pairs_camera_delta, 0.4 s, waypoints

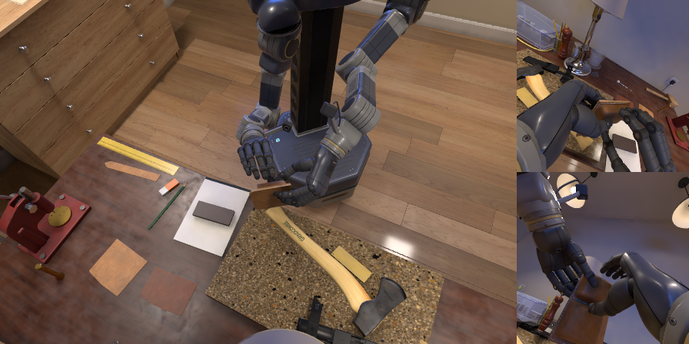R 28 15 782, 25 88 -40, -12 -38 -92, 65, tips 15 5 125, 21 84 126, 4 85 125, -13 86 121, -28 88 109. L 48 36 767, -85 32 43, -10 -89 45, 16, tips 15 -30 124, 22 -61 126, 5 -61 125, -12 -60 121, -28 -58 109. Camera 1633, -8 -52 -85

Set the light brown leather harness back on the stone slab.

R: position x=+0 y=+0 z=+0 rotation rx=-0.1 ry=+0.6 rz=-0.5 grip=-10 thumb thumb_x=+1 thumb_y=+8 thumb_z=+0 index index_x=+0 index_y=-3 index_z=+0 middle middle_x=+0 middle_y=-3 middle_z=+0 ring ring_x=+0 ring_y=-2 ring_z=+0 little little_x=+0 little_y=-2 little_z=+0 | L: position x=+0 y=+0 z=+1 rotation rx=+0.0 ry=-0.1 rz=+0.0 grip=-15 thumb thumb_x=-2 thumb_y=-28 thumb_z=-11 index index_x=-1 index_y=+17 index_z=-6 middle middle_x=+0 middle_y=+3 middle_z=-1 ring ring_x=+1 ring_y=+6 ring_z=-3 little little_x=+0 little_y=+3 little_z=-1
